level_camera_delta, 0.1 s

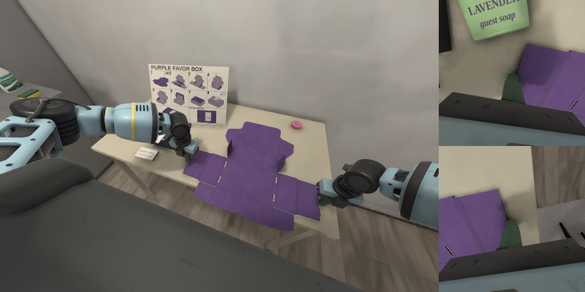R 388 558 192, 1 100 1, 94 0 -34, 0. L -145 557 391, -1 100 1, 94 1 -35, 0. Base. Head 20 50. Camera 573, 0 77 64, 100 0 0

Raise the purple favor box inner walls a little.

R493482503498500496501 L507481498502500504500 B500500500
